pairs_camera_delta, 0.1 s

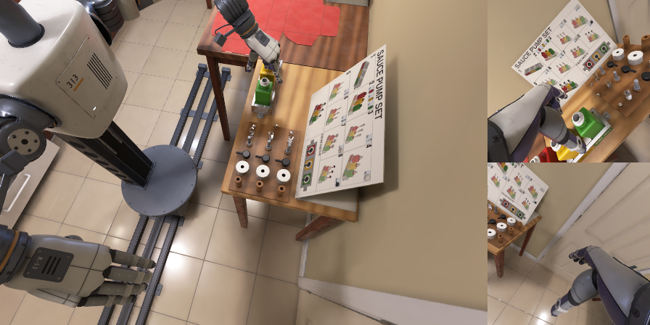R -215 162 409, 3 40 92, 97 20 -12, 96, tips 15 -12 123, 21 106 124, 4 106 125, -13 107 122, -28 104 102. L 69 -285 791, 9 41 91, -87 -40 27, 69, tips 15 12 123, 15 -101 125, 6 -43 74, -10 -40 66, -21 -39 59. Base. Camera 1626, -3 -40 -92

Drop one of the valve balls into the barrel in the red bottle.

R: position x=+0 y=+0 z=+0 thumb thumb_x=+0 thumb_y=+0 thumb_z=+0 | L: position x=+3 y=+6 z=-3 rotation rx=+0.0 ry=-0.2 rz=-0.5 grip=-8 thumb thumb_x=+1 thumb_y=-14 thumb_z=+1 index index_x=+0 index_y=+8 index_z=+0 middle middle_x=+0 middle_y=+0 middle_z=+1 ring ring_x=+0 ring_y=+0 ring_z=+0 little little_x=+0 little_y=-1 little_z=-1 | base forward=+0 left=+0 turn_left=+0.0
